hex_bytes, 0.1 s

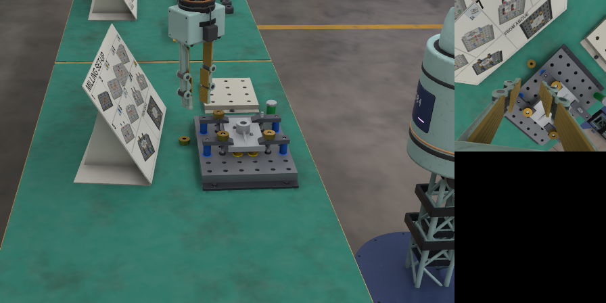R -55 751 1565, 0 100 0, 73 0 68, 47. Camera 904, 2 50 86, 100 -3 0

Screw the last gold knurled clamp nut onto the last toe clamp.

85580C8587EE7FD676BBB
